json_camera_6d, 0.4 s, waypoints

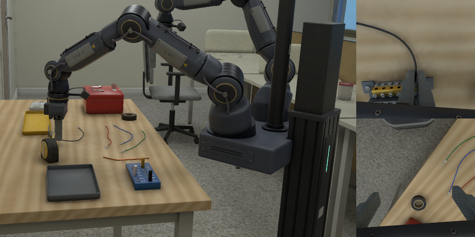R -60 -213 1883, -5 97 24, -58 17 -80, 110. L -399 60 1640, -5 97 24, 10 25 -96, 4. Camera 1309, 5 -97 -24
{"right": {"position": [-0.060, -0.213, 1.883], "rotation": [0.816, 0.178, -0.550, -0.576, 0.173, -0.799], "gripper": 0.110}, "left": {"position": [-0.399, 0.060, 1.640], "rotation": [0.993, 0.025, 0.113, 0.103, 0.246, -0.964], "gripper": 0.004}}

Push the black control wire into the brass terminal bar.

{"right": {"position": [-0.059, -0.213, 1.883], "rotation": [0.816, 0.179, -0.550, -0.576, 0.172, -0.799], "gripper": 0.110}, "left": {"position": [-0.403, 0.061, 1.638], "rotation": [0.994, 0.026, 0.106, 0.096, 0.245, -0.965], "gripper": 0.000}}
